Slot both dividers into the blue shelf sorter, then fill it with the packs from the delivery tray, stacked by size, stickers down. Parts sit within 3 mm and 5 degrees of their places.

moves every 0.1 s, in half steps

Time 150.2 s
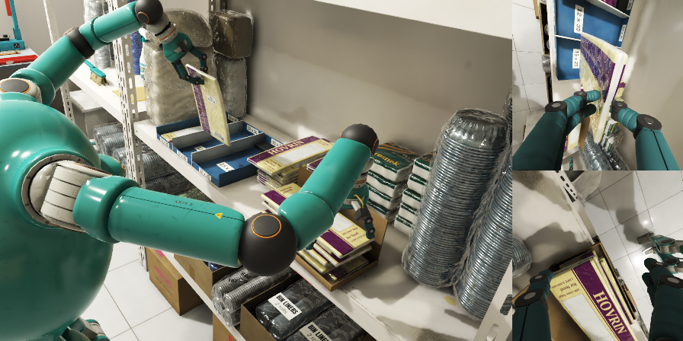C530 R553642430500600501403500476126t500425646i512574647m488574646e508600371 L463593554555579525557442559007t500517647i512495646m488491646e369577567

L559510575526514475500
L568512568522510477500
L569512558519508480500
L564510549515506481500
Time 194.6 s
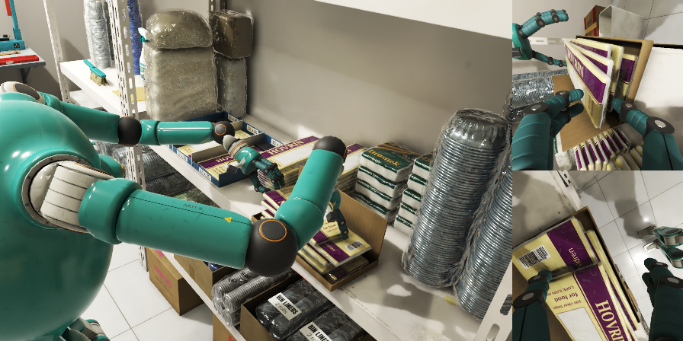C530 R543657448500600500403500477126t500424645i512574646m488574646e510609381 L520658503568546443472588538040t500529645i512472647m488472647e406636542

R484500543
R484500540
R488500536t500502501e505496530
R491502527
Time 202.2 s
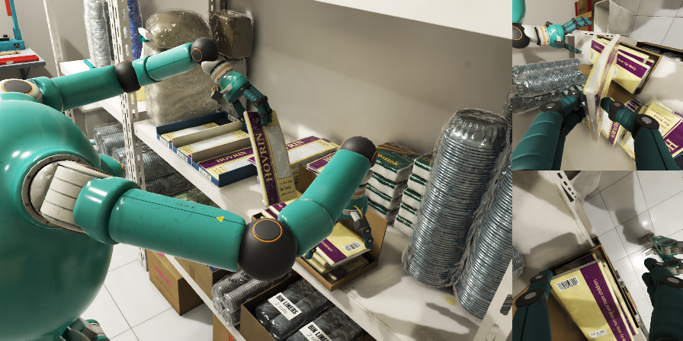C530 R553649430499600500403499476126t500425646i512574646m488574646e508602372 L506603501568564465452575545008t500513645i512486648m488489647e407595554

R500498500 L414464515500462500500
L406478527499458499500
L404488544496454499500
L408494559496452499500
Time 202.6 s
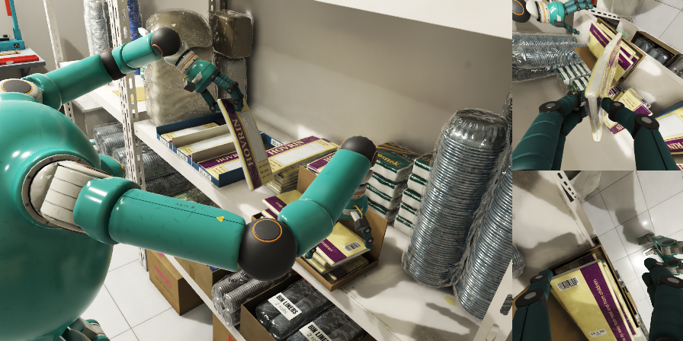C530 R553648430499600500403499476126t500425646i512574646m488574646e508602372 L487597507576563487441576528008t500512645i512486648m488489647e393589562

L411500573497452497500
L415502584498450496500
L420504590500452497500
L428504594500454497500
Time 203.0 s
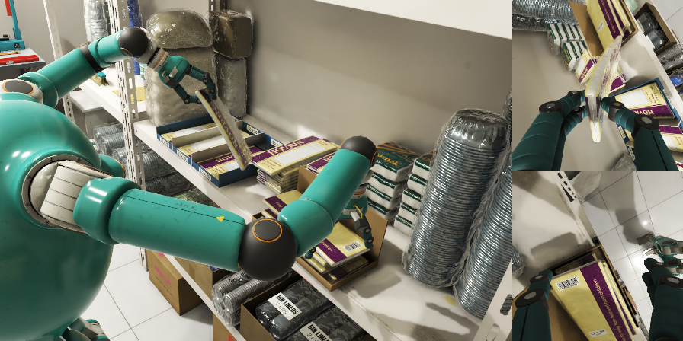C530 R553648430499600500403499476126t500425646i512574646m488574646e508602372 L469597525578561515438578505008t500512645i512486649m488489647e376587568

L436508599500456497500e418490511
L446508606500458497500t500494498e418492508
L453508610500462497500e422496503
L462510613500466497500e431502500
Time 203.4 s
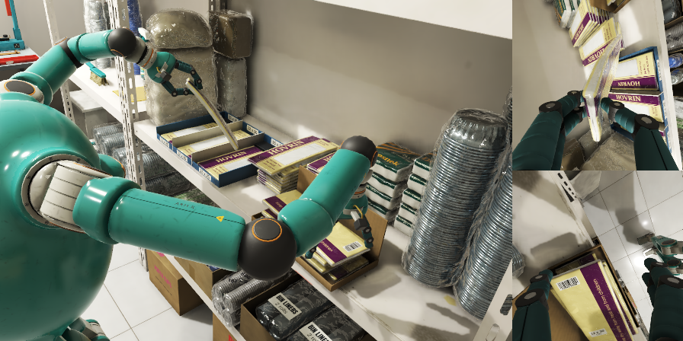C530 R553648430499600500403499476126t500425646i512574646m488574646e508602372 L456599548571560538441579486008t500512645i512486649m488489647e358585570

L471510615500470497500e439502497
L479512618500474497500e446502496
L483514619501476499500e457504495
L488512623503478497500e467506497
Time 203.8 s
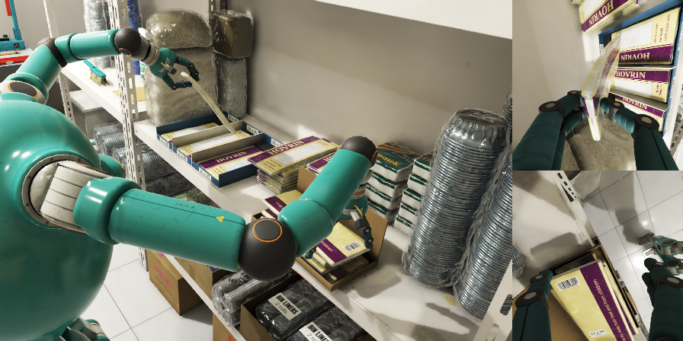C530 R553648430500600500403500476126t500425646i512574647m488574646e508602372 L451602574563559551446580475008t500512645i512485649m488489647e347586569

L491514623503480497500e477508498
L492516622500480497500e489512500
R500496500501500499500 L492508616501482496500e497508500
L494512608501484499500
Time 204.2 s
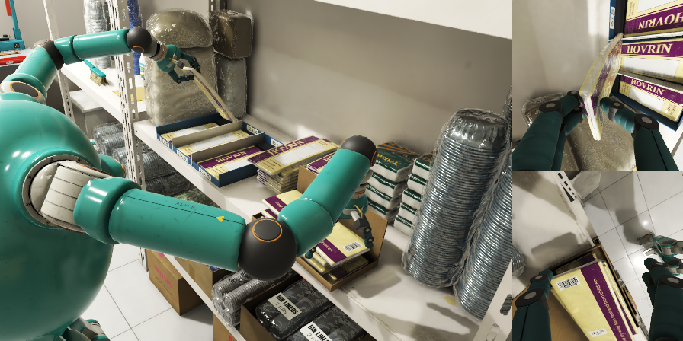C530 R553648430500600500403500476126t500425646i512574646m488574646e508602371 L449605600556558560451581468007t500512645i512485649m488489647e344588569

L494510599501488499500
L497508588501490499500
L499508576503492497500
L500506561503494497500
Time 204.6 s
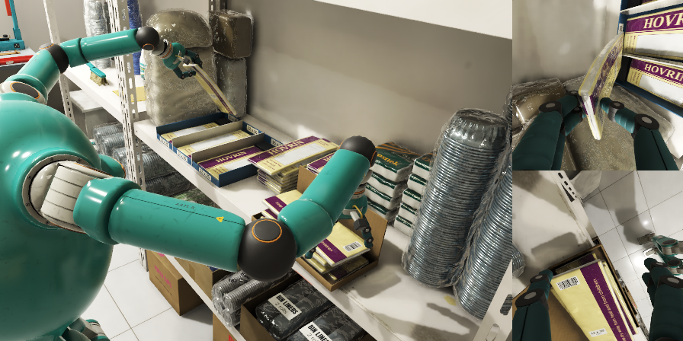C530 R553648430500600500403500476126t500425646i512574646m488574646e508602371 L448607620551557564454581465007t500512645i512485649m488489647e347591569

L500504547501496499500
L501500534
L501500523
L500500514
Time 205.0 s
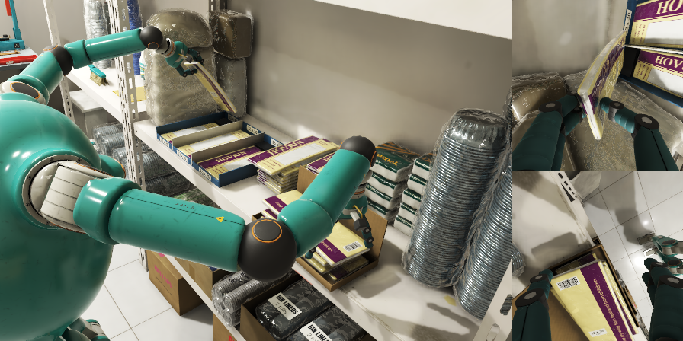C530 R553648430500600500403500476126t500425646i512574646m488574646e508602371 L448608628550557565455582464007t500512644i512485649m488489647e349592570

L500500508
L502498504501498499500
hold
hold
